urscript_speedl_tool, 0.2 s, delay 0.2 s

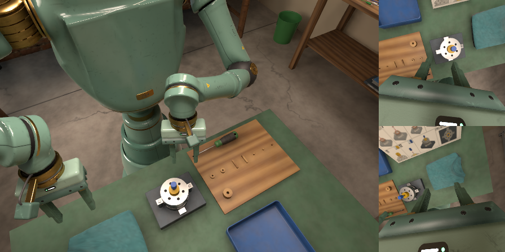R -249 525 144, 12 95 -27, -92 0 -39, 59. L -11 593 305, 2 95 -31, -100 1 -4, 50. Base. Camera 820, 0 82 57, 100 0 0

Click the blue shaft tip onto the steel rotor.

speedl(in_tool([0.000, 0.000, 0.000, 0.00, 0.00, 0.00]), a=5) # right
rq_move(117) # right
speedl(in_tool([-0.127, -0.119, -0.074, 0.04, 0.09, -0.11]), a=5) # left
rq_move(117) # left
set_base([0.000, 0.000, 0.00])
